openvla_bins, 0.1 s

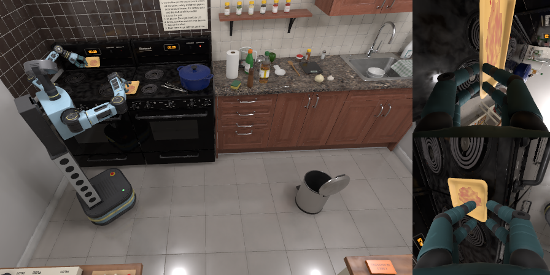R -660 -405 1887, 4 13 99, 4 99 -13, 16, tips 18 -16 131, 19 16 131, -19 16 131, -19 -16 131. L -1054 -639 2017, 68 33 65, 64 -69 -33, 0, tips 19 7 130, 19 -7 129, -19 -7 129, -19 8 130. Base. Camera 2035, -4 -71 -70

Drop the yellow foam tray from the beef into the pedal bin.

128 128 128 128 128 128 36 128 128 128 128 128 128 128 128 128 128 128 128 128 128 128 128 128 128 1 128 128 128 128 128 128 128 128 128 128 128 128 123 130 129
